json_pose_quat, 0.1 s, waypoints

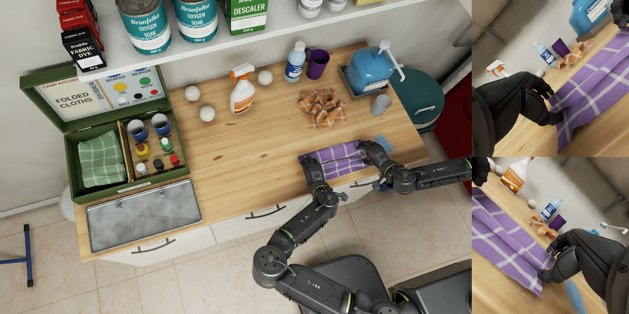R 565 -69 932, 45 5 -89, 89 11 45, 38, tips 13 14 104, 18 64 105, 4 65 105, -11 65 102, -23 67 92. L 567 140 931, 44 -7 -90, -89 13 -44, 38, tips 13 -14 105, 18 -65 105, 4 -64 105, -10 -65 102, -23 -67 91. Base. Camera 270 540 2077, 35 -12 -93, -30 -95 1
{"right": {"position": [0.565, -0.069, 0.932], "rotation": [0.154, 0.643, 0.730, 0.173], "gripper": 0.038, "thumb": [0.013, 0.014, 0.104], "index": [0.018, 0.064, 0.105], "middle": [0.004, 0.065, 0.105], "ring": [-0.011, 0.065, 0.102], "little": [-0.023, 0.067, 0.092]}, "left": {"position": [0.567, 0.140, 0.931], "rotation": [0.148, -0.635, 0.738, -0.172], "gripper": 0.038, "thumb": [0.013, -0.014, 0.105], "index": [0.018, -0.065, 0.105], "middle": [0.004, -0.064, 0.105], "ring": [-0.010, -0.065, 0.102], "little": [-0.023, -0.067, 0.091]}, "base": [0.000, 0.000, 0.000]}

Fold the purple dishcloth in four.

{"right": {"position": [0.566, -0.061, 0.930], "rotation": [0.051, 0.657, 0.750, 0.060], "gripper": 0.039, "thumb": [0.013, 0.013, 0.104], "index": [0.018, 0.065, 0.105], "middle": [0.003, 0.065, 0.105]}, "left": {"position": [0.570, 0.130, 0.930], "rotation": [0.048, -0.651, 0.756, -0.057], "thumb": [0.013, -0.013, 0.105], "index": [0.017, -0.065, 0.104], "little": [-0.023, -0.067, 0.092]}, "base": [0.000, -0.001, 0.000]}
